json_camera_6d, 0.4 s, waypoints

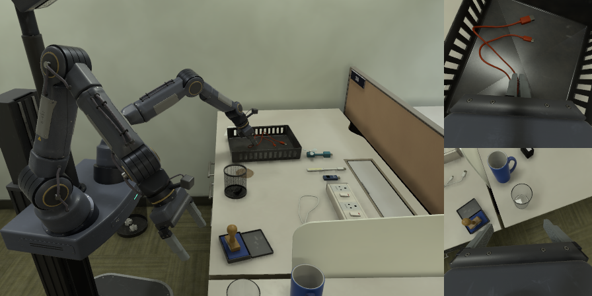R -72 221 834, 50 82 26, -28 44 -85, 110. L 165 -26 1725, 50 69 52, 31 42 -85, 3. Camera 796, -3 -89 -45
{"right": {"position": [-0.072, 0.221, 0.834], "rotation": [0.819, -0.357, -0.450, -0.278, 0.439, -0.854], "gripper": 0.110}, "left": {"position": [0.165, -0.026, 1.725], "rotation": [0.810, -0.587, 0.007, 0.312, 0.421, -0.852], "gripper": 0.003}}

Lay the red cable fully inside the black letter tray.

{"right": {"position": [-0.072, 0.221, 0.834], "rotation": [0.819, -0.356, -0.450, -0.278, 0.439, -0.854], "gripper": 0.110}, "left": {"position": [0.165, -0.026, 1.725], "rotation": [0.809, -0.588, 0.005, 0.311, 0.421, -0.852], "gripper": 0.026}}
